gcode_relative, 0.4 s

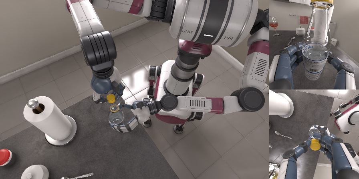R 524 -334 249, 1 0 -100, -85 53 -1, 21, tips 0 -17 144, 23 7 143, 0 21 147, -23 17 146. L 543 -314 93, 44 -88 -17, -89 -45 2, 56, tips 0 40 144, 23 -33 146, 0 -34 146, -23 -35 146. Camera 799 -197 790, -51 -8 -86, -20 98 2

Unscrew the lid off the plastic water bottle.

T1 G91 G1 X-65.1 Y-52.6 Z-40.9 A-0.3 B0.4 C0.0 S5.7
T1 M100 (thumb) 0.0 8.1 -6.2
T1 M100 (index) 0.0 -3.8 -2.6
T1 M100 (middle) 0.0 -3.6 -2.8
T1 M100 (ring) 0.0 -3.9 -2.5
T2 G91 G1 X0.3 Y0.8 Z0.9 A0.0 B0.0 C0.0 S100.5
T2 M100 (thumb) 0.0 26.2 -0.4
T2 M100 (index) 0.0 -23.6 0.1
T2 M100 (middle) 0.0 -22.6 0.1
T2 M100 (ring) 0.0 -22.3 0.1
